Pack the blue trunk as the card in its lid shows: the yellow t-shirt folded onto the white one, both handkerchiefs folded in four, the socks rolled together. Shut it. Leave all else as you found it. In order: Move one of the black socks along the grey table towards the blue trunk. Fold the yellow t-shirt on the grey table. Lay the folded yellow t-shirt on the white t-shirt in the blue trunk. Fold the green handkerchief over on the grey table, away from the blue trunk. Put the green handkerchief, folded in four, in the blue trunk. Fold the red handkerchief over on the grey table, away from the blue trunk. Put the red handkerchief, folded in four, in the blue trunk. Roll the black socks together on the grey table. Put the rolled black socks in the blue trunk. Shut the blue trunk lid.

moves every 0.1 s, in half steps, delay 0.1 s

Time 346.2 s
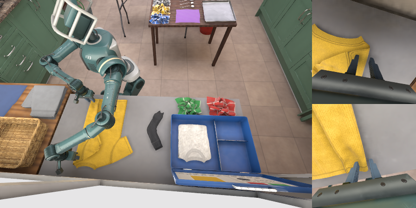C563 R367733380500600500400500507029e307676425 L362734276500600500400500506031e426672316

R504506501 L504506501
R500506500 L500508500
R500506500 L500508500
R500506500 L500508500
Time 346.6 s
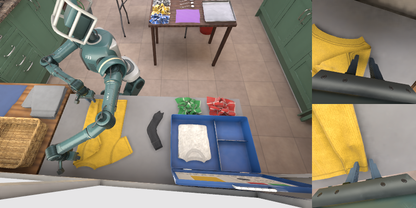C563 R368734380500600500400500507029e307676425 L363736276500600500400500506031e427672316

R500506500 L500508500
R498506499 L500508500
R500506500 L500508500
hold
hold
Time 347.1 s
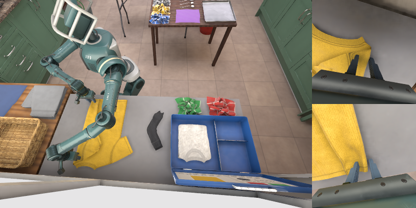C563 R368735380500600500400500507029e308677425 L363737276500600500400500506031e427673316

L500508500
hold
R500506500
L503508500
R503506500500500500495 L506508499500500500493
R506506499 L506508499
R507506501502500501491 L508508499500500500488
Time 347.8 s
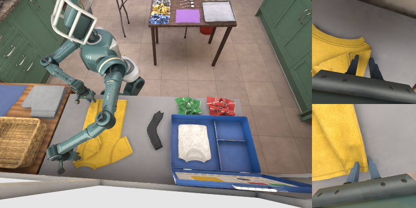C563 R368735380501600499400501507024e308677425 L363737276500600500400500507031e427673316

R506506499 L508508499
R504506498502500501493 L508508499501500498482
R506506499 L506508499
R504506501500500500496 L506506499500500500495
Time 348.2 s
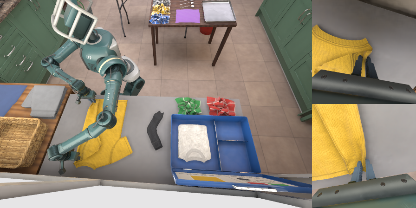C563 R370735380500600500400500507011e309677424 L365737276500600500400500507013e428673316

R506506499 L508508499
R506506499 L508508499
L507508498500500500495
hold
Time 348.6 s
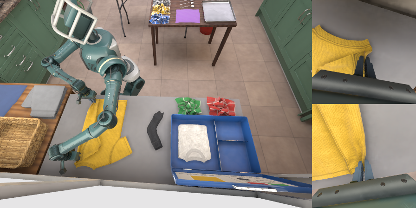C563 R371735380500600499400500507006e309677423 L366737276500600500400500507004e429673316

hold
R503506500 L503508500501500498500
hold
hold
hold
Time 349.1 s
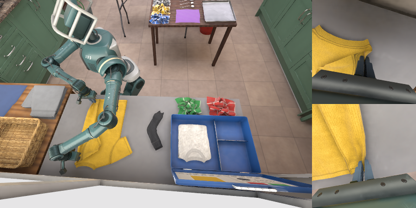C563 R371735379500600500400500507006e309677423 L366737276500600500400500507004e430673316

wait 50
R503492502 L507494498
R506476502 L511478499
R507464501500500500495 L511466499
R507460501 L508460499
R512462501 L511462499
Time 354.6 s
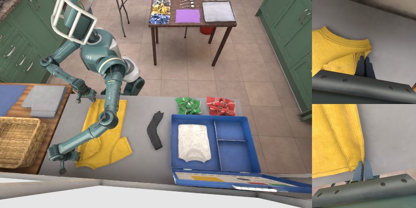C563 R372731380500600500400500507004e310675423 L367733276500600500400500507004e431671316

R516464499 L517464498
R518466499 L520464498
R520464500 L521464499
R520464500 L521466499
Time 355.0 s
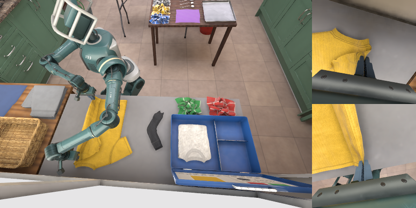C563 R375723380500600500400500506003e312672421 L370725275500600500400500507004e434669316

R518466499 L518468499
R511480499 L511480499
hold
hold
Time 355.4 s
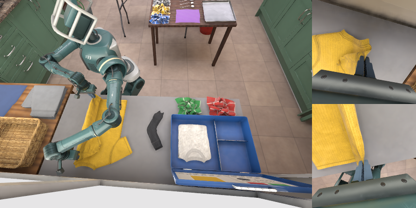C563 R378716380500600500400500507003e314668419 L374718275500600500400500507004e437667317

hold
L500500500
hold
hold
R500502500
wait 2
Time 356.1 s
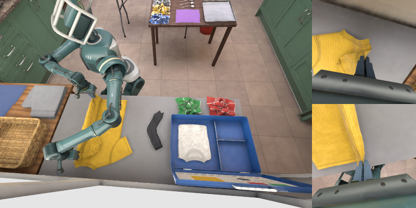C563 R378717380500600500400500507003e314668419 L374718275500600500400500507004e437667317

hold
B499501500
B494505500
B487511500
B480517500
B474523500
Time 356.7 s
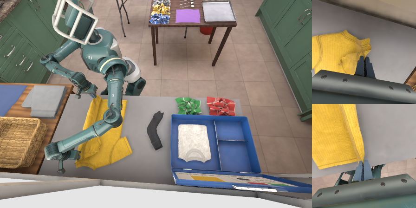C563 R383717379500600500400501507003e320669419 L378718275500600500400500507004e443667316

B469528500
B464532500
B461534500
B459536500
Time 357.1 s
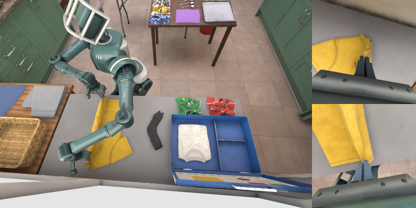C563 R401717378500600500400500507003e339669418 L396718274500600500400500507004e462667315

B458537500
B458537499
B459536499
B461534500
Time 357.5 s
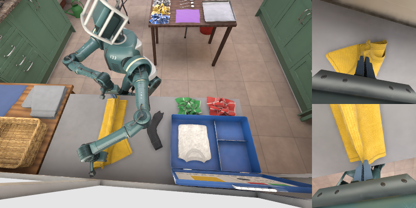C563 R424717377500600500400500507003e363669417 L420718273500600500400500507004e486667314

B465530500
B470526500
B475522500
B481517500
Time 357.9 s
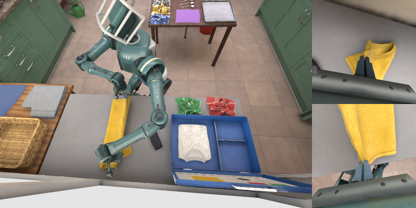C563 R441717377500600500400500507003e377669416 L437718272500600500400500507004e500667313

B488511500
hold
hold
hold
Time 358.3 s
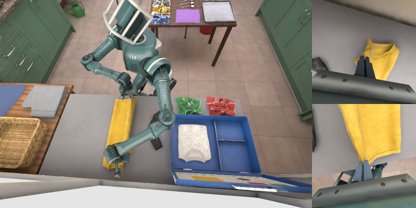C563 R449717376500600500400500507003e385669416 L444718271500600500400500507004e508667313

hold
hold
hold
hold
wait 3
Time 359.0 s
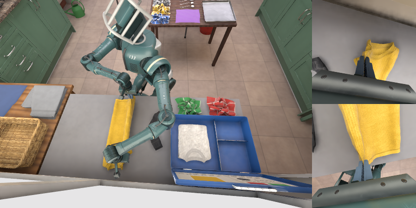C563 R448717376500600500400500507003e384669416 L444718272500600500400500507004e507667313

R497500500 L497500500
R494500501 L494500501 B499501500
R490500500 L490500500 B497503500
R486500502 L487500500 B495505500
R482500501 L482500501 B493506500
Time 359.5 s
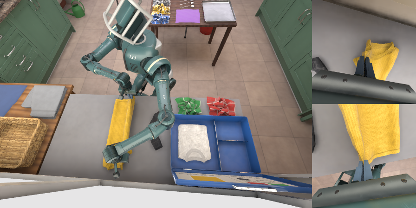C563 R448717376500600500400500507003e384669416 L443718271500600500400500507004e507667313

R478500503 L478500503 B491507500
R473500502 L473498502 B490509500
R470500502 L472498501 B490510500
R469500501 L470500499 B489510500
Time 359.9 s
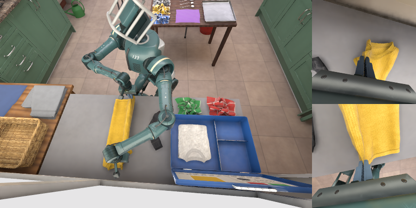C563 R448717376500600500400500507003e385669418 L443718272500600500400500507004e507667312

R468500503 L469500501 B488510500
R468500503 L468498503 B488511500
R468500503 L468498503 B488511500
R468500503 L467500500 B489511500
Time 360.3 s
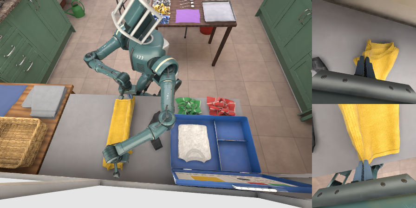C563 R448717376500600500400500507003e388669421 L443718272500600500400500507004e507667312

R470500502 L469500501 B489510500
R473500502 L473500502 B490509500
R476500502 L476500502 B491508500
R479500501 L479498501 B493507500
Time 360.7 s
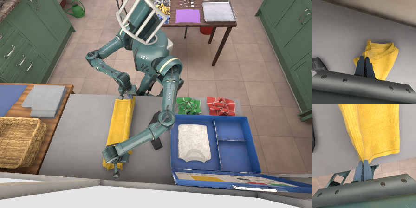C563 R448717376500600500400500507003e390669424 L443718272500600500400500507004e507667312

R483500502 L483500499 B494505500
R489500501 L488500499 B495504500
R493500502 L494500501
R497500500 L497500500
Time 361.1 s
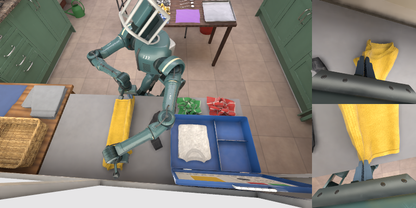C563 R448717376500600500400500507003e392670426 L443718271500600500400500507004e507667312

hold
hold
hold
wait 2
R490502500501500511500 L494502501499500507500
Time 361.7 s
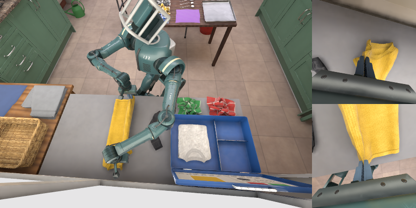C563 R447717376500600500400500507003e392670427 L443718272500600500400500507004e507667312

R480504500502500524500 L490502500501500516500
R476504499502500530500 L490504500502500520500
R474502500502500530500 L490504500502500520500
R474502500502500530500e521460483 L487504500500500520500
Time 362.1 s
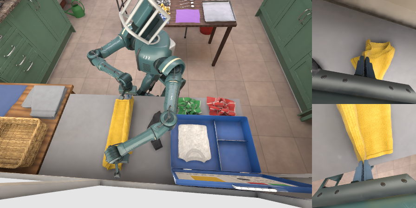C563 R444717376485599501401485506003e395665423 L441719272490599501401490507004e511668311

R477504500502500527500e522452484 L488502499501500518500
R496506499e517470488 L500504500502500514500
R514508498500500500500e509498492 L510506500501500508500
R526508500499500492500e504508495 L516508499501500506500
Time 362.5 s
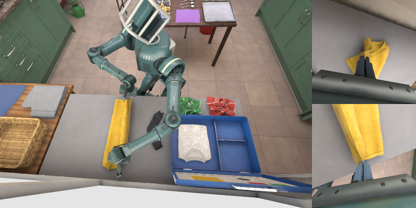C563 R441718376471596502405471506003e398659421 L440720272479598502403478507004e517670311

R528510499500500490500 L516508499501500506500
R530512498500500487500 L518512499499500507500
R532516495500500487500 L521514499499500507500
R534516496498500486500 L522516497501500508500
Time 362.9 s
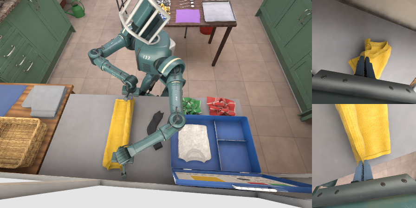C563 R446720376477597502403477506003e399661420 L443722271475597502403475507004e521671311

R532516497498500486500 L524516498502500507500
R530518498498500486500 L521518499501500506500
R526522500500500487500 L518520499499500507500
R524522498500500487500 L517522498501500508500
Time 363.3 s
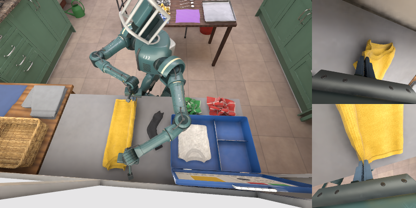C563 R454724375488599501401488507003e400667419 L448726271470595502405470506004e529673312

R521522499499500489500 L517520498501500508500
R518520499499500489500 L513518500
R516518499499500492500 L510516500
R514516498499500492500 L508516499
